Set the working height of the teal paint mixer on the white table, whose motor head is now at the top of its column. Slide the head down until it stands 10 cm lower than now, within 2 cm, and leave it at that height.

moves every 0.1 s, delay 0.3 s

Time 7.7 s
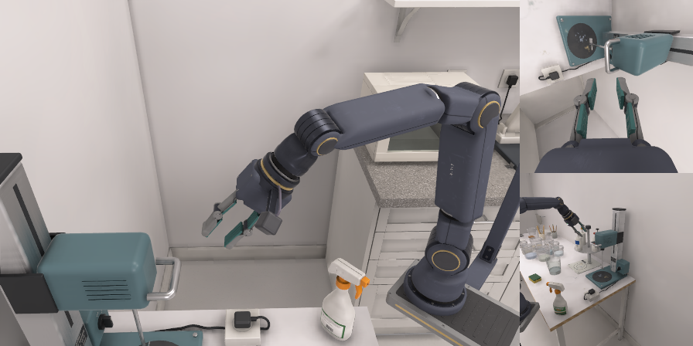C534 R484614372438579498421438498032e587574405

hold
hold
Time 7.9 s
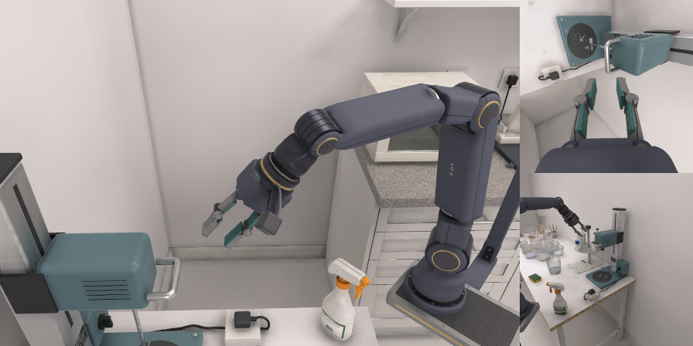C534 R484614372438579498421438498032e587574405

done
